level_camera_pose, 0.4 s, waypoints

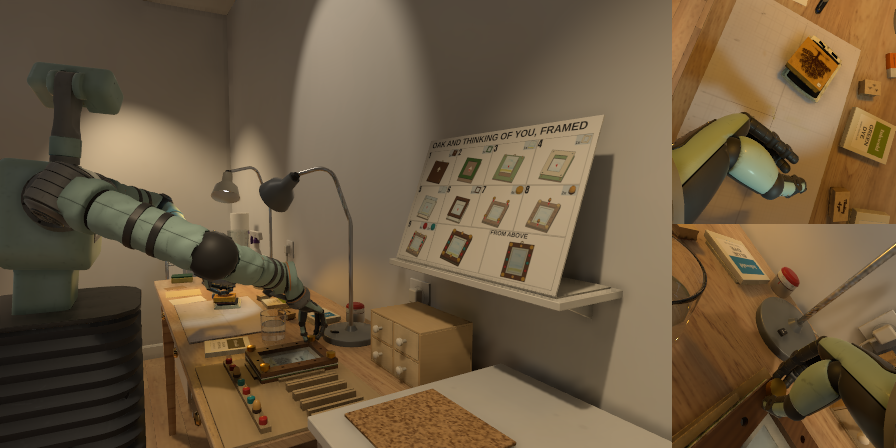R -68 399 1102, -1 100 0, 76 0 65, 19, tips 13 21 105, 18 53 106, 3 52 105. L -357 333 1386, 88 42 23, 47 -85 -24, 13, tips 10 -16 105, 17 -43 105, 3 -42 105. Base. Camera 445, 0 9 100, 100 1 0
R483600526499600500576500565019t500500500i500500500m500500500 L411583597588542523547415476013t500500500i500500500m500500500 B500500500

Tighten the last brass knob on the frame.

R483600526499600500576500565000t503532487i499481491m501491495 Li500501500m500501500
